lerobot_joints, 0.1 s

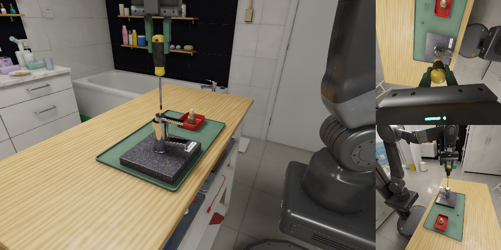R joints -19 25 58 0 97 -86, 556 100 345, 0 0 -100, -97 -26 0, 31. Torso joints 424. Base. Camera 240 570 419, 38 -80 -47, -89 -45 3
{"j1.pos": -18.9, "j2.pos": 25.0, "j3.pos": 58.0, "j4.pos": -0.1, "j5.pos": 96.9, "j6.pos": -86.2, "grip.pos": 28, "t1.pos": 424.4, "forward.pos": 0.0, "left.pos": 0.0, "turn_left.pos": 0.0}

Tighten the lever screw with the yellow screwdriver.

{"j1.pos": -19.1, "j2.pos": 25.2, "j3.pos": 57.8, "j4.pos": 0.1, "j5.pos": 96.8, "j6.pos": -92.5, "grip.pos": 20, "t1.pos": 424.5, "forward.pos": 0.0, "left.pos": 0.0, "turn_left.pos": 0.0}
